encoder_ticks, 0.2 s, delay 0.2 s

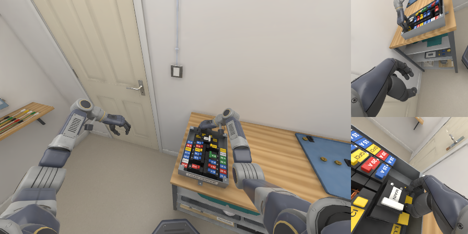R joints 20 47 -15 48 46 -82 -74, 604 -220 39, 0 -1 -100, 44 90 -1, 16, tips 13 29 124, 27 59 124, 6 62 124, -10 43 56, -22 42 51. L joints 43 63 -52 54 82 -90 -74, 570 286 137, 0 -1 -100, -27 96 -1, 29, tips 15 -25 125, 24 -69 126, 6 -69 125, -10 -41 66, -21 -39 59. Torso joints 657. Base. Head -3 43. Camera 113 -3 674, 73 -4 -68, -5 -100 0
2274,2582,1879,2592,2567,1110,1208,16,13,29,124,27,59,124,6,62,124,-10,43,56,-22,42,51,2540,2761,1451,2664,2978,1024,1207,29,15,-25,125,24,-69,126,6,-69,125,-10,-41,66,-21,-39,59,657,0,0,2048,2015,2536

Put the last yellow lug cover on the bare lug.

2270,2584,1875,2562,2564,1121,1189,1,21,72,101,21,41,116,5,43,114,-10,43,56,-21,41,51,2534,2765,1452,2654,2979,1025,1205,29,15,-24,124,24,-69,126,5,-69,125,-10,-40,66,-21,-39,60,656,0,0,2048,2015,2536
